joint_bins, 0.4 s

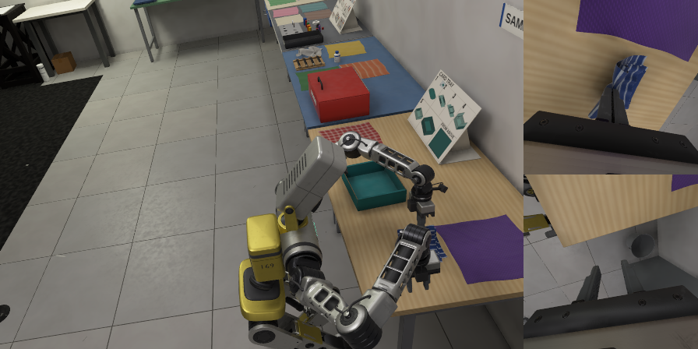R joints 148 61 -121 113 -62 96 -41, 366 -277 963, 9 0 -100, 100 -3 9, 36. L joints 119 14 -112 75 -54 77 54, 494 22 892, 0 -15 -99, 2 -99 15, 1. Torso joints 228. Base. Camera 12 -1025 2006, -4 80 -59, 99 -7 -15

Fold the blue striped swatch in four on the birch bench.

128 128 128 128 128 128 128 84 132 121 126 121 130 135 128 0 128 128 128 128
